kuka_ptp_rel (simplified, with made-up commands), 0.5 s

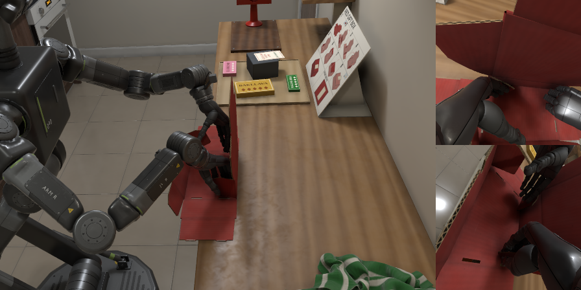R joints 51 26 -49 95 48 -74 -25, 535 -90 879, 26 -22 -94, 40 91 -10, 0, tips 14 36 124, 22 48 124, 4 48 123, -12 48 120, -27 48 109. L joints 50 28 -40 93 61 -79 77, 525 61 935, -23 -73 -64, -84 -18 51, 92, tips 15 8 124, 20 -98 126, 4 -101 125, -13 -102 122, -28 -101 104. Torso joints 301. Base. Camera 582 -1081 1746, -3 81 -58, 100 0 -5

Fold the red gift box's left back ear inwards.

R: PTP_REL {A1 0.04, A2 0.08, A3 0.07, A4 0.10, A5 0.11, A6 -0.09, A7 0.00}
L: PTP_REL {A1 -5.69, A2 9.42, A3 6.46, A4 7.40, A5 5.92, A6 0.69, A7 -1.48}
L: GRIP(93.0)
L: SET_index({index_x -0.1, index_y -2.9, index_z -0.9})
